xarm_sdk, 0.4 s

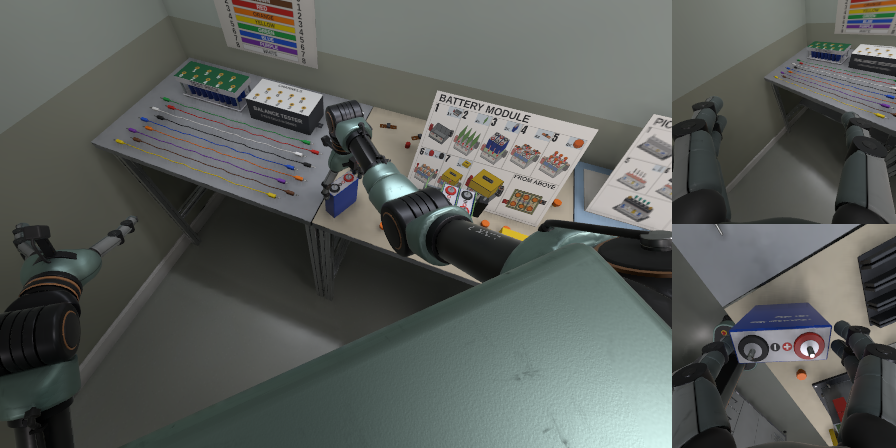R 617 -258 110, 0 0 -100, 34 -94 0, 108, tips 0 -62 145, 12 62 147, -12 62 147. L 530 282 348, 93 4 -37, -5 -97 -25, 126, tips 0 75 145, 12 -74 147, -12 -74 147. Base. Camera 117 -26 801, 47 -20 -86, -39 -92 0
right.set_servo_cartesian([617.5, -257.9, 109.5, 180.0, 0.0, 20.1])
right.set_gripper_position(726)
right.move_thumb(0.0, -62.4, 145.2)
right.move_index(11.5, 62.5, 146.9)
right.move_middle(-11.5, 62.3, 146.8)
left.set_servo_cartesian([530.4, 282.3, 348.4, -145.6, -63.5, -34.7])
left.set_gripper_position(850)
left.move_thumb(0.0, 75.1, 145.4)
left.move_index(11.5, -74.1, 146.5)
left.move_middle(-11.5, -74.1, 146.5)
base.move(0.0, 0.0, 0.0)

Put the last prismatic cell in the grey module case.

right.set_servo_cartesian([617.1, -257.1, 106.9, 179.9, -0.1, 20.1])
right.set_gripper_position(639)
right.move_thumb(0.0, -57.8, 145.3)
right.move_index(11.5, 54.1, 146.8)
right.move_middle(-11.5, 53.5, 146.8)
left.set_servo_cartesian([530.3, 282.3, 348.4, -145.5, -63.4, -34.8])
base.move(-0.2, 0.1, 0.0)
